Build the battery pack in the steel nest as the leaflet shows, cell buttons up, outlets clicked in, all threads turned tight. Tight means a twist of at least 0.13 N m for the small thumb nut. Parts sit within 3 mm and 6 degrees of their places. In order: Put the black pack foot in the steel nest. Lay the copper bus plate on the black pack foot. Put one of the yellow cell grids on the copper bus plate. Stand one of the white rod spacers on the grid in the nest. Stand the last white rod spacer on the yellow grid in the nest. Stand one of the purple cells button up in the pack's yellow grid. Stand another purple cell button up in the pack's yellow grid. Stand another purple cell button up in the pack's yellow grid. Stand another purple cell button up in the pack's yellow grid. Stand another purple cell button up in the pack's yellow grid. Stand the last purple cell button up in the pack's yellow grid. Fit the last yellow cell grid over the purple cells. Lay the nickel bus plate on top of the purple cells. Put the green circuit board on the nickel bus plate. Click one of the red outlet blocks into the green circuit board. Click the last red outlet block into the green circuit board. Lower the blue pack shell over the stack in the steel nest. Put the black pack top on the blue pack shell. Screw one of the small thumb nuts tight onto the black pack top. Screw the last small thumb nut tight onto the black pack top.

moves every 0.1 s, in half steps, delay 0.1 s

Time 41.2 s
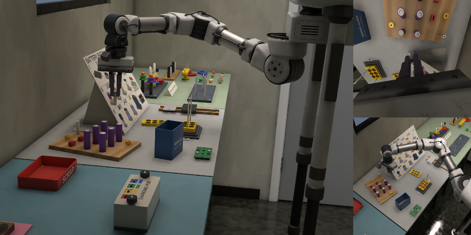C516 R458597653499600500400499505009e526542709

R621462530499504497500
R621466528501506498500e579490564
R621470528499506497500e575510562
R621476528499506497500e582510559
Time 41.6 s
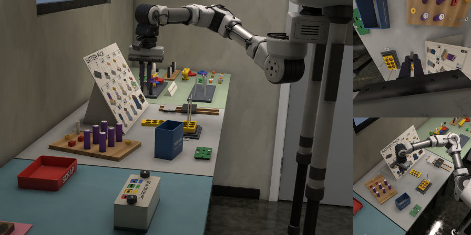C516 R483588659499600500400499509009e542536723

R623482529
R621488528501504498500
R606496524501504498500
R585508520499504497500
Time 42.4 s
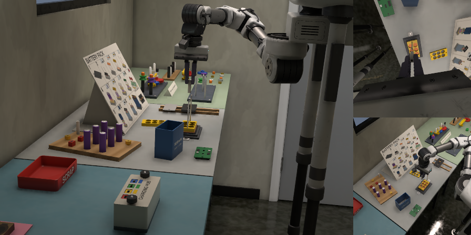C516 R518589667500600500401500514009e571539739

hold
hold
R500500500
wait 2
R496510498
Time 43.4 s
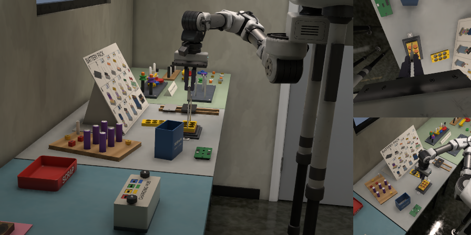C516 R517594667499600499401499514009e571542740

R501526498
R500516500
R500506500
hold
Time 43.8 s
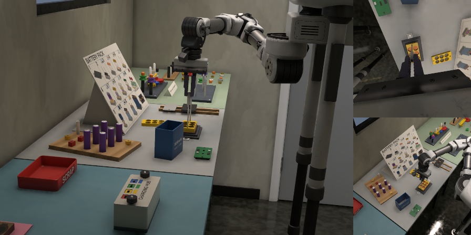C516 R517599667499600499401499514009e570544740

hold
R500526500
R500554500
R500582500
R498590499
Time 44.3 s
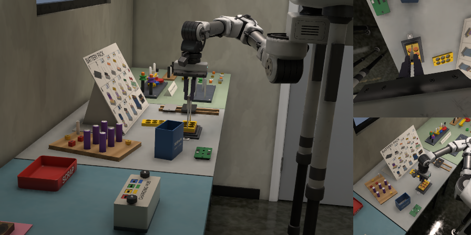C516 R518604667499600499401499514009e570547741

R500574500
R500546500
R500520500
hold
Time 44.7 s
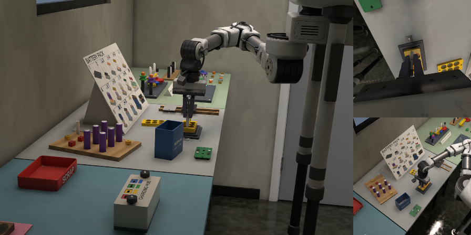C516 R517619667499600499401499514009e568553741

hold
R500500500
R500500500500500500512
hold
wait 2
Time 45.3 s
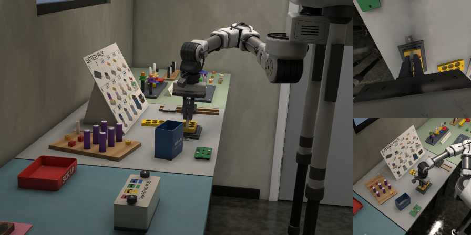C516 R517620666499600499401499514009e568553741

hold
hold
R500474500
R500444500
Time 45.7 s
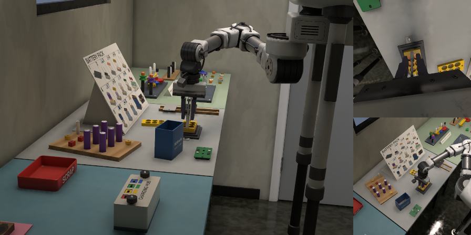C516 R518619666499600499401499514021e568553741

R499406497
R493388492
R459398475503498499500
R420426458505496498500
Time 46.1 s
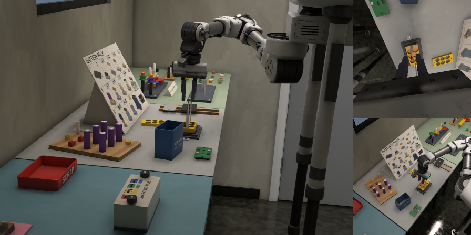C516 R516600665499600500401499514021e569545740

R389464453507496499500
R375492458509496500505
R368510466509496500500
R363520470509494500500
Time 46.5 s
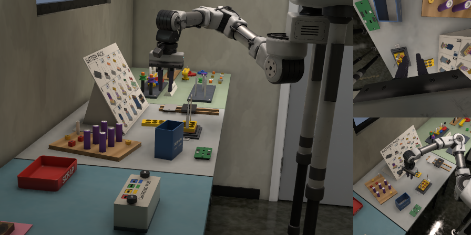C516 R494593657500600505401499511021e549538728

R363530475509494500500
R366534478509496500500
R366538481509496500500
R366540483511494501500
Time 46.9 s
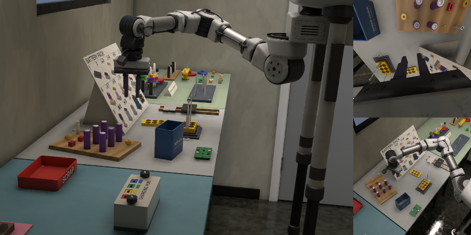C516 R466599651501599511400500507026e530540713

R365546487511494501500
R370548492508496502500
R383548497508496502500
R401546502508496502500
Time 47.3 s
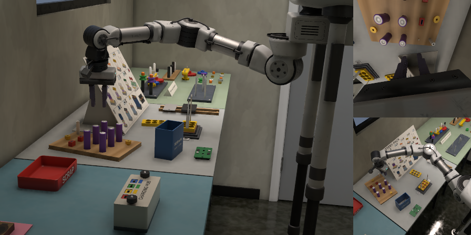C516 R440607649501599517400500504026e515547693

R424538509
R449532513504498502500
R471522516
R484514512
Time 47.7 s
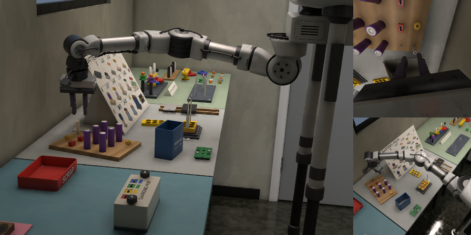C516 R426614650501598520400500502026e508555677

R493508508
hold
R499502502
hold
hold
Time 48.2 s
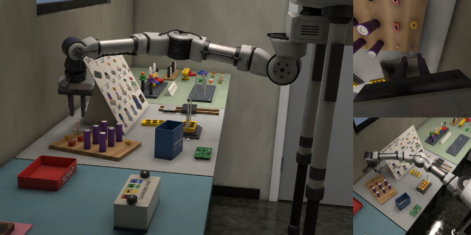C516 R424616651500598520400500502026e507556676

hold
R499518502
R501538503
R501546503
R499538502
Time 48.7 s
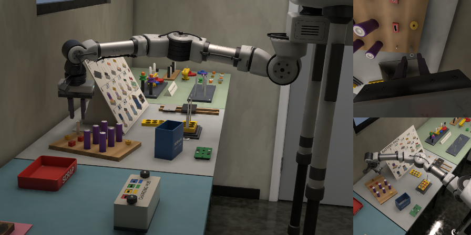C516 R425619651500598520400500502026e507558676

R500522500
hold
R498500499
R500500500500500500474
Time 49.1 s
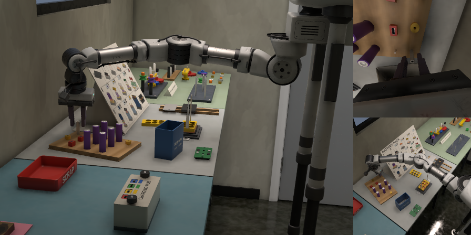C516 R425625652500598520400500502026e507561676

R500500500
hold
hold
hold
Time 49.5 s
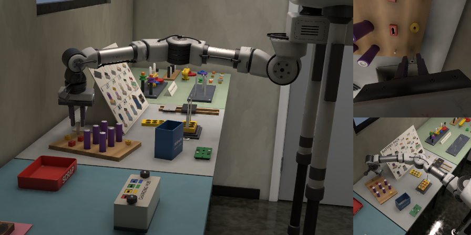C516 R424625652500598520400500502015e507561676

hold
hold
hold
R500482500
R501458498
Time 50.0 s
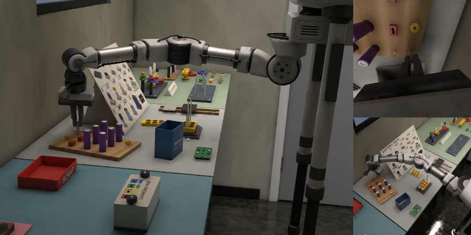C516 R424624652500598520400500502009e507561676

R512430495
R527416492
R556410499
R584412510501502498500
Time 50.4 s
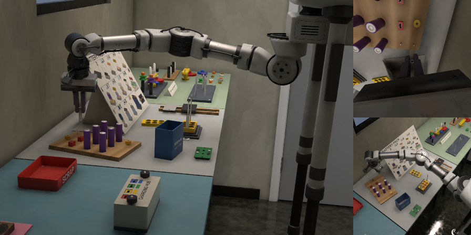C516 R428610651500598521400499502009e508554678

R605426521501504498500
R614438529499506497500
R620452534499506497500
R623460538
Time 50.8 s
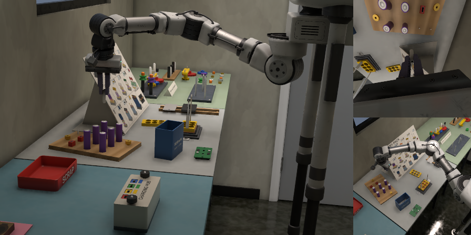C516 R449595655500598521400499505009e518541696

R624468541499504497500
R624472544499506497500
R623478547
R622482549501506498500
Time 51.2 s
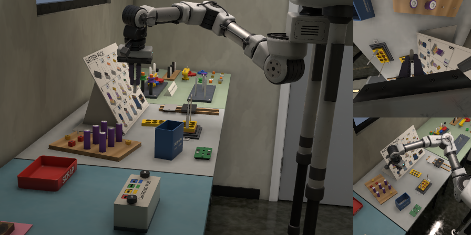C516 R474589663501598521400499507009e535533714

R623486550
R622488551499506497500
R622492556
R617498558498506499500
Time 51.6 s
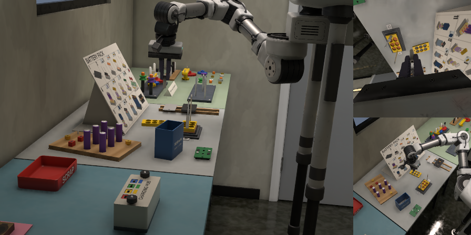C516 R499586674502598521401499511009e555529728

R602504556
R581508552501504498500
R552512542
R528516532
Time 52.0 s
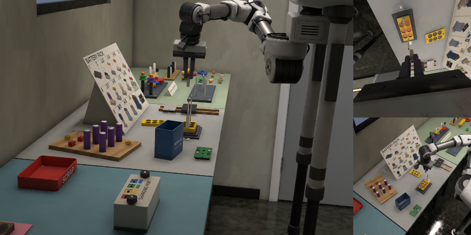C516 R518587685502598521401499513009e578531737

R510518519
R502516508
hold
R500504500
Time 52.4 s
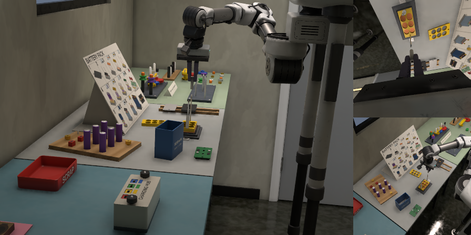C516 R521590688503598521401500513009e583534739

hold
R500500500
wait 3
R499512497498500499500
R499522497
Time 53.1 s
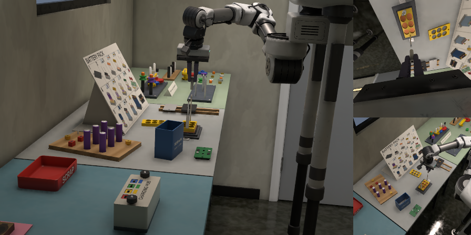C516 R521590688503598521401500513009e583534739

R499530497
R500530500
R500530500
R500526500
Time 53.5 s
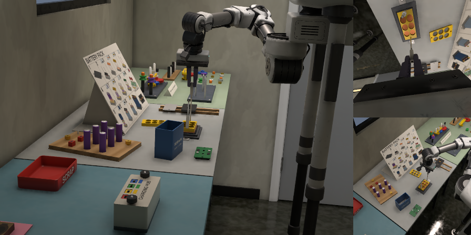C516 R521595688503598520401501513009e582536740

R501516498
R500506500
hold
hold
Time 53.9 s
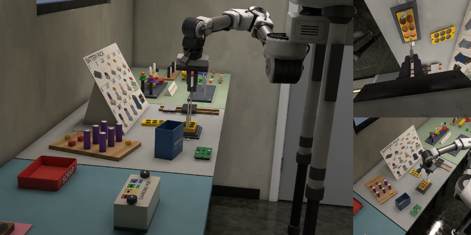C516 R521599688503598520401500513009e582538740

R500526500
R500554500
R500580500e486544513
R498588499e481546510
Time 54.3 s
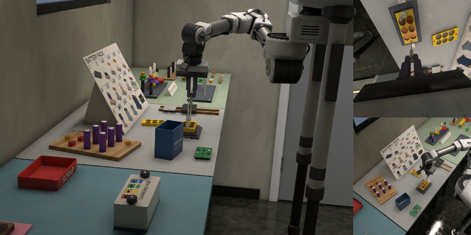C516 R521606688503598520401501513009e581540741

R501574498
R501548498
R500522500
hold
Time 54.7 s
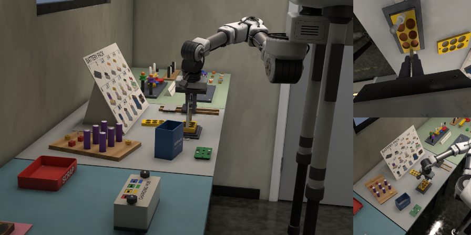C516 R521619688503598520401501513009e578547743

hold
hold
R500500500500502500512
hold
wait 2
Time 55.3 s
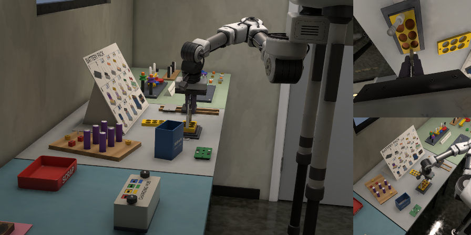C516 R521620688503598520401500514013e577548743

hold
hold
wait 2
R500476500
R500448500
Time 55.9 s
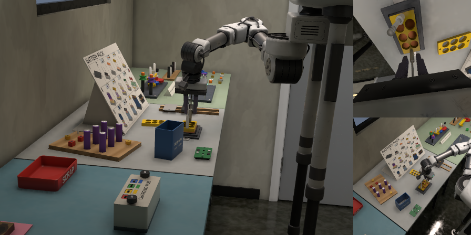C516 R521620688503598520401500514021e577548743

R500412500
R496394495498498499500
R467404473496496500500
R436432446493496501500
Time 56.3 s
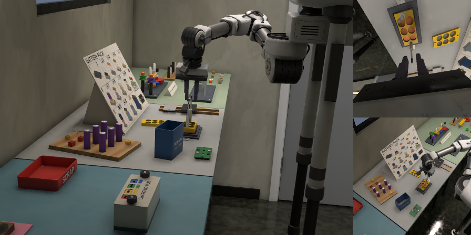C516 R520604687503598520401500514021e580540741

R411468426491496500500
R400494415491494500513
R397512413490494501500
R399520414490494501500
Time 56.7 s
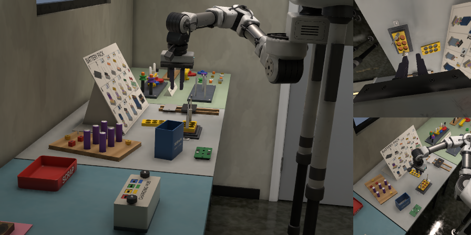C516 R504595674503599514401501510021e561536734

R398526416490494501500
R399530414490494501500
R400536415489494503500
R403540419491494504500
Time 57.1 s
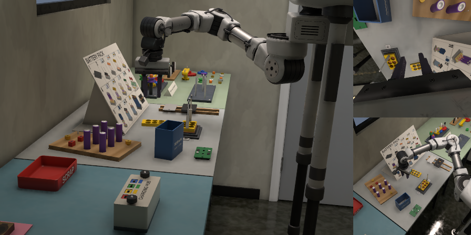C516 R484600657502600508400502506034e539540722

R415540430492496502500
R429536443492496502500
R447532459
R463526473496498503500
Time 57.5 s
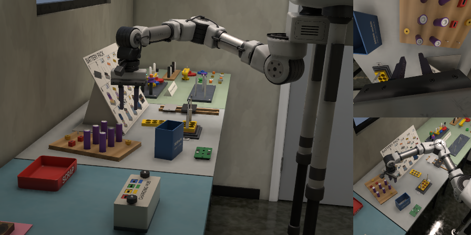C516 R466607642501600502400501503034e524547709

R479520484
R490514492
R496508498
hold
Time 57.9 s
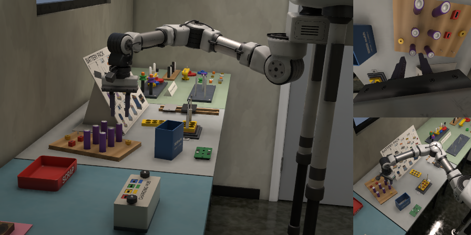C516 R461611638501600500400501502034e521550705

hold
R500500500
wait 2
R499518497
R499536497
R498544499
